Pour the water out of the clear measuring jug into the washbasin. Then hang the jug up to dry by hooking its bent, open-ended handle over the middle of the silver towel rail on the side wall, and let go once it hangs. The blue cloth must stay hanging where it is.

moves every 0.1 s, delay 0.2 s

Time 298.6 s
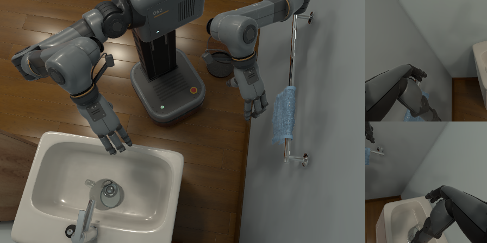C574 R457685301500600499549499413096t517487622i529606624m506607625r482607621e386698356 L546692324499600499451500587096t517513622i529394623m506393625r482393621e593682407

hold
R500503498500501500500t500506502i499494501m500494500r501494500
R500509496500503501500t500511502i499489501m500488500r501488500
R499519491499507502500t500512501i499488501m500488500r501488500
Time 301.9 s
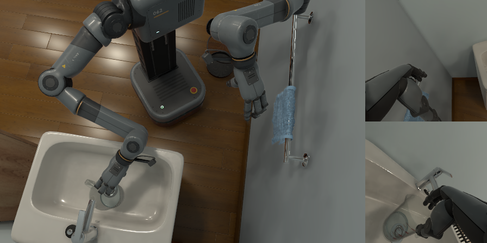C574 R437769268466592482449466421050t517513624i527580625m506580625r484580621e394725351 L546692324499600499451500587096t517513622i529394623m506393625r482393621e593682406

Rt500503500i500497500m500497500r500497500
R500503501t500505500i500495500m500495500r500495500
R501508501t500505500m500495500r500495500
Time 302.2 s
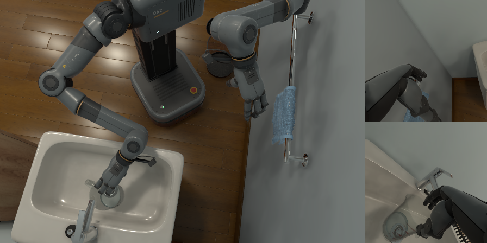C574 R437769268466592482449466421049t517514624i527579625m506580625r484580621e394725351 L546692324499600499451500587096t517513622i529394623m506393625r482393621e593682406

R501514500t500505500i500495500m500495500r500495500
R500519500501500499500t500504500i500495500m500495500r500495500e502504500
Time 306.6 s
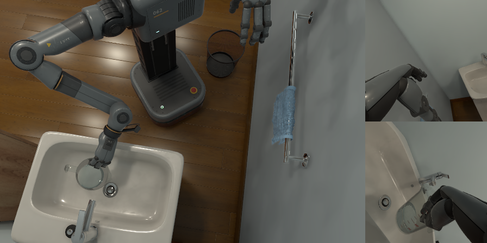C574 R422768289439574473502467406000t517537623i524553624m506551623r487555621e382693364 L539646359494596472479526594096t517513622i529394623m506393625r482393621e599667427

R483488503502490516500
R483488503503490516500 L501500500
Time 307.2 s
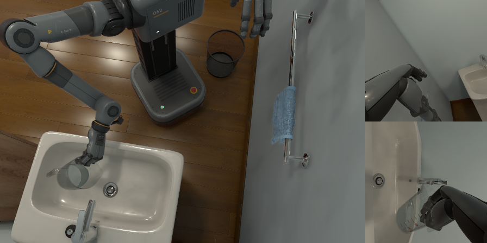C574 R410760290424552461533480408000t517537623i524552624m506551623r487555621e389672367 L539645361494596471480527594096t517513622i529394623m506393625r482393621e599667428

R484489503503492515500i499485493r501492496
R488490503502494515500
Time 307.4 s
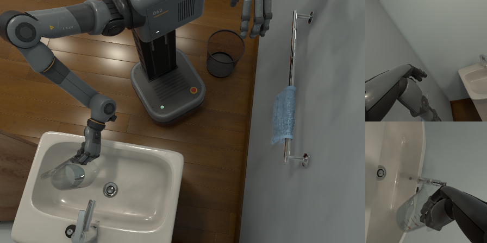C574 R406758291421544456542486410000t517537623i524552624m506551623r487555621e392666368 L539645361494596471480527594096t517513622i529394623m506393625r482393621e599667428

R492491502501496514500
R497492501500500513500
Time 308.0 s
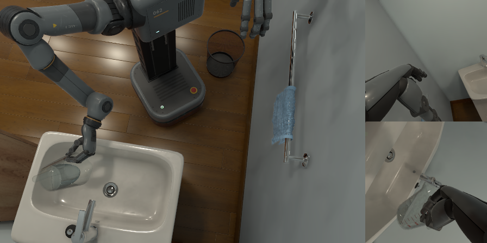C574 R403752291413520455546502411000t517537623i524552624m506551623r487555621e393667366 L539645361494596471480527594096t517513622i529394623m506393625r482393621e599667428

R504494501498504512500
R504494501498504512500 L500500501
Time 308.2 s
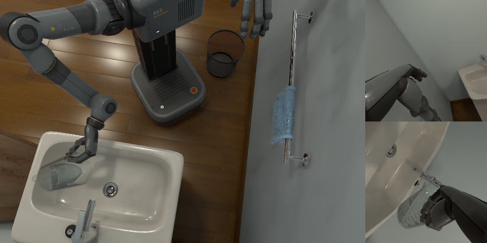C574 R404751291410512458543505410000t517537623i524552624m506551623r487555621e390672365 L539645361494596471480527594096t517513622i529394623m506393625r482393621e599667428

R504494500498504513500
R504493500498504513500
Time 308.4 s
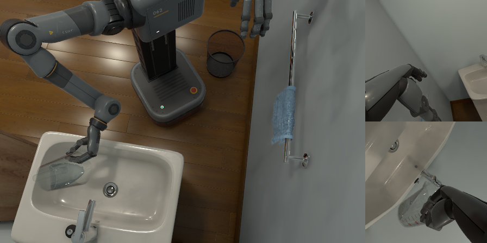C574 R405749292408504461540508409000t517537623i524552624m506551623r487555621e387679365 L539645361493596471480527594096t517513622i529394623m506393625r482393621e599667428

R504494500498504513500
R506494500497503514500t503530486i499487494m500492495
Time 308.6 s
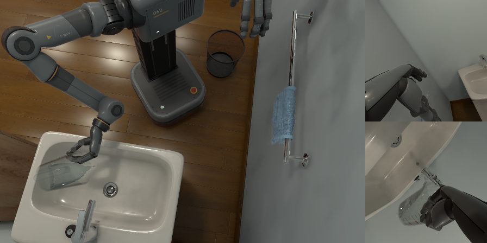C574 R405748292407495464536511407000t517537623i524552624m506551623r487555621e382688365 L539645361494596471480527594096t517513622i529394623m506393625r482393621e599667428

R508495501497503515500
R509495501497502515500
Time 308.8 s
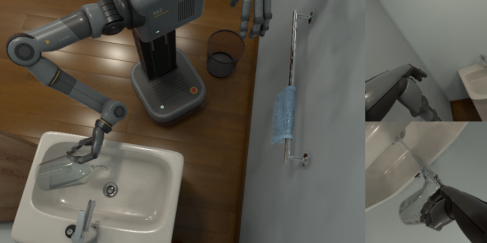C574 R406746292407485467532513406000t517537623i524552624m506551623r487555621e380698366 L539645361494596471480527594096t517513622i529394623m506393625r482393621e599667428

R509495501497502515500
R509495501497502514500
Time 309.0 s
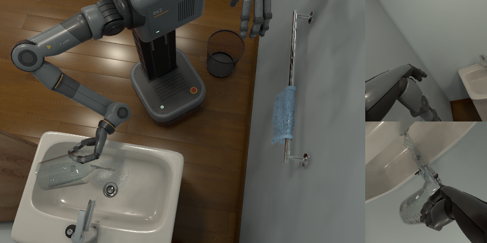C574 R408745292408475469528514405000t517537623i524552624m506550622r487554621e380706366 L539645361494596471480527594096t517513622i529394623m506393625r482393621e599667428

R508496501497501512500
R505497501498501509500
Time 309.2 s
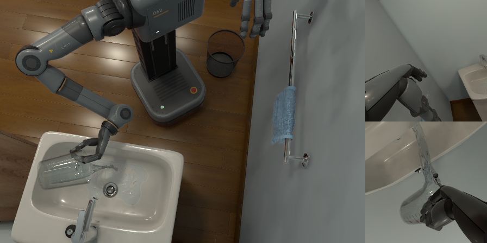C574 R410743292411465471525515404000t517537623i524552624m506550622r487554620e380711365 L539645361494596471480527594096t517513622i529394623m506393625r482393621e599667428

R502498501499501506500
hold
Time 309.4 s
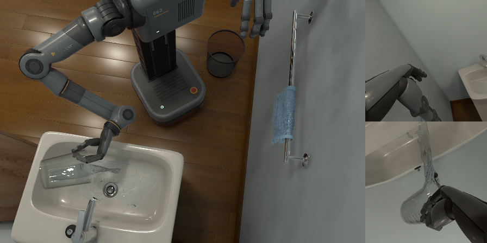C574 R411743292414458472523516404000t517537623i524552624m506550622r487554620e381714364 L539645361494596471480527594096t517513622i529394623m506393625r482393621e599667428

hold
R500499500
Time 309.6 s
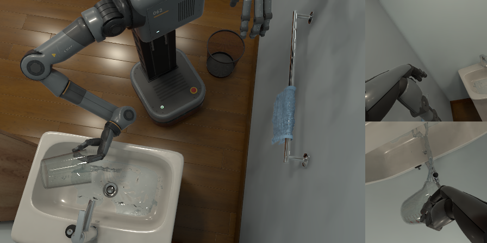C574 R411743292415456473522516404000t517537623i524552624m506550622r487554620e381714364 L539645361494596471480527594096t517513622i529394623m506393625r482393621e599667428

hold
hold
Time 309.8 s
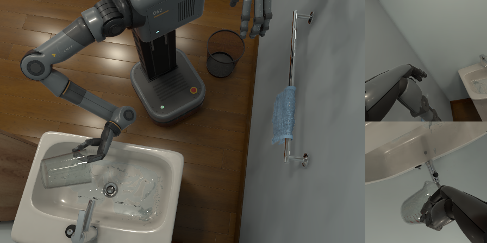C574 R411743292414456473522516404000t517537623i524552624m506550622r487554620e381714364 L539645361494596471480527594096t517513622i529394623m506393625r482393621e599667428

hold
hold
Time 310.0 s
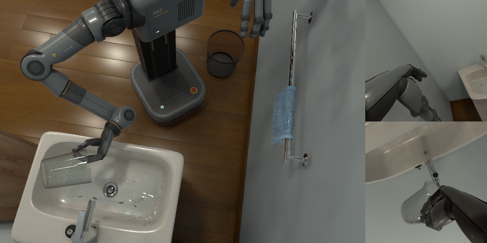C574 R411743292414456473522516404000t517537623i524552624m506550622r487554620e381714364 L539645361494596471480527594096t517513622i529394623m506393625r482393621e599667428

hold
hold
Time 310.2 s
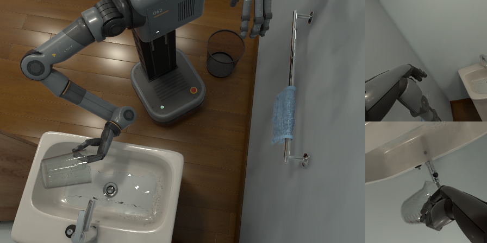C574 R411743292414456473522516404000t517537623i524552624m506550622r487554620e381714364 L539645361494596471480527594096t517513622i529394623m506393625r482393621e599667428

hold
hold
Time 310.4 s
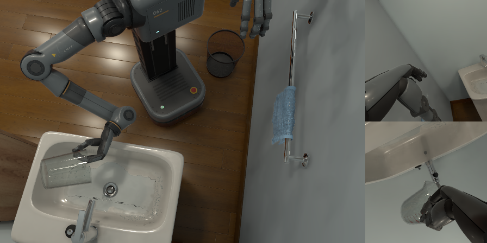C574 R411743292414456473522516404000t517537623i524552624m506550622r487554620e381714364 L539645361494596471480527594096t517513622i529394623m506393625r482393621e599667428

hold
hold
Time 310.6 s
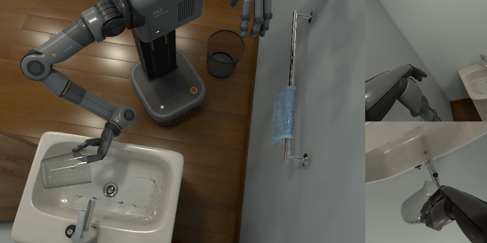C574 R411743292414456473522516404000t517537623i524552624m506550622r487554620e381714364 L539645361494596471480527594096t517513622i529394623m506393625r482393621e599667428

hold
R503499500500500498500
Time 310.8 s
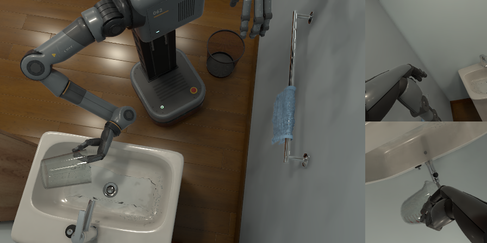C574 R411743292414456473522516404000t517537623i524552624m506550622r487554620e381714364 L539645361494596471480527594096t517513622i529394623m506393625r482393621e599667428

R506497499500500496500
R511495498501500491500
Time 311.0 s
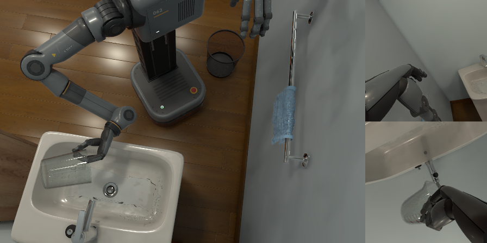C574 R412743292414457473523516404000t517537623i524552624m506550622r487554620e381715364 L539645361494596471480527594096t517513622i529394623m506393625r482393621e599667428

R515493497502499487500
R520492496503499485500
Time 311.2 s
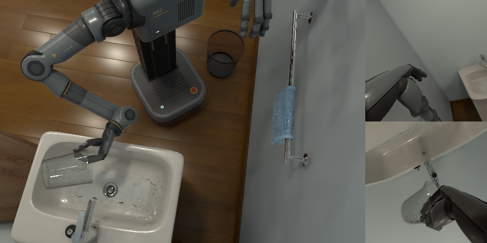C574 R414742292411463472524516404000t517537623i524552624m506550622r487554620e382715363 L539645361494596471480527594096t517513622i529394623m506393625r482393621e599667428

R524491496504498485500
R530491496505496486500
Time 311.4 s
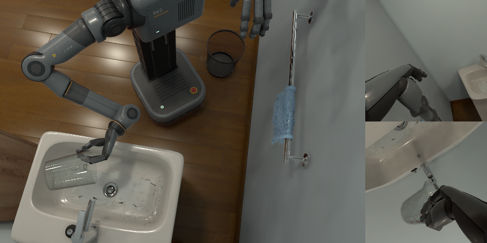C574 R418741291408474471526515405000t517537623i524552624m506550622r487554620e382716363 L539645361494596471480527594096t517513622i529394623m506393625r482393621e599667428

R535491496507493489500
R542490496509489493500
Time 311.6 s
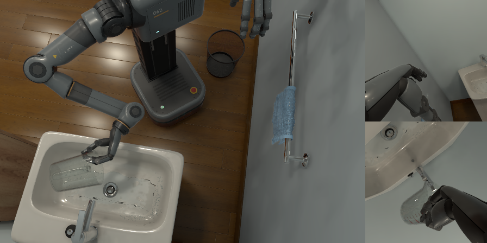C574 R424739290407485467530516406000t517537623i524552624m506550622r487554620e384719361 L539645361494596471480527594096t517513622i529394623m506393625r482393621e599667428

R547490497510486496500
R549491498510485498500
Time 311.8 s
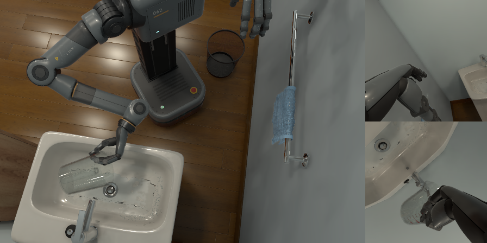C574 R433738289409493460538520410000t517537623i524552624m506550622r487554620e386722359 L539645361494596471480527594096t517513622i529394623m506393625r482393621e599667428

R549491498510484498500
R548491498510484498500
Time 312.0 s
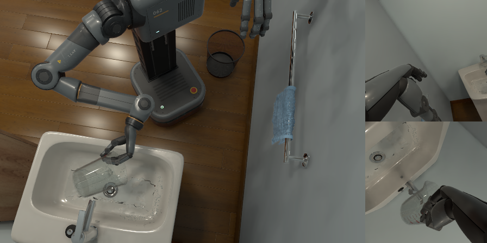C574 R444736288414498450548526416000t517537623i524552624m506550622r487554620e390725356 L539645361494596471480527594096t517513622i529394623m506393625r482393621e599667428

R547491500510484498500
R545492503510484498500e516503486
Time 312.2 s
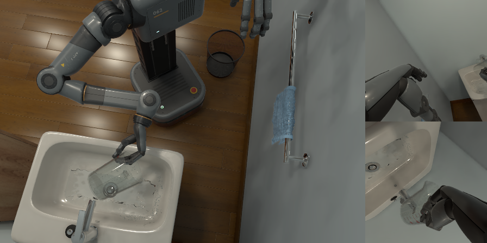C574 R454734287420504440558532425000t517537623i524552624m506550622r487554620e394727352 L539645361494596471480527594096t517513622i529394623m506393625r482393621e599667428

R542492506509484497500
R541492508509483497500
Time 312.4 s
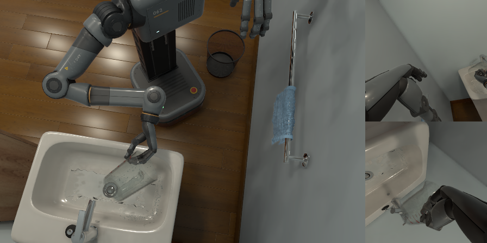C574 R464733287428510431567536435000t517537623i524552624m506550622r487554620e398728349 L539645361494596471480527594096t517513622i529394623m506393625r482393621e599667428

R540492508509483497500t504530486i499488495
R539492508509484497500
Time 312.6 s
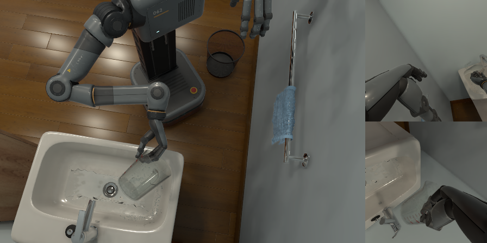C574 R474732288437517424575539447000t517537623i524552624m506550622r487554620e401729347 L539645361494596471480527594096t517513622i529394623m506393625r482393621e599667428

R539492509509484497500
R538492511509484497500
